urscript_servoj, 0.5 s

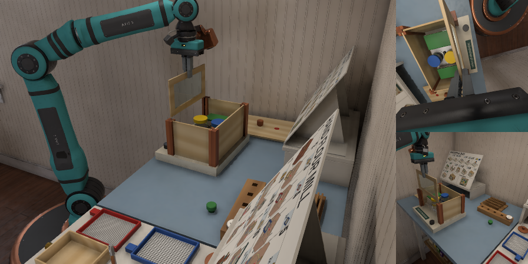R joints -9 -12 90 0 101 -57, 511 73 300, 0 0 -100, -92 40 0, 4. Base. Camera 674 -1053 616, -10 89 -44, 99 11 -2
servoj([-0.1608, -0.2008, 1.5715, -0.0011, 1.7693, -0.9965])
rq_move(246)
set_base([0.000, 0.000, 0.0000])

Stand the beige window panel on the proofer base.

servoj([-0.1608, -0.2049, 1.5980, -0.0010, 1.7471, -0.9965])
rq_move(254)
